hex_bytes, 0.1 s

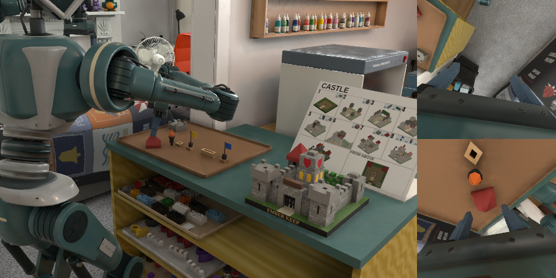R -187 454 1382, -27 96 -3, 12 0 -99, 63. L -493 220 1604, 0 100 0, -93 0 38, 110. Base. Camera 1322, 1 33 94, 100 -2 0

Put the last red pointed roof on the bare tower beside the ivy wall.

80E7F683F8008008006E3800800800800800800000800800800
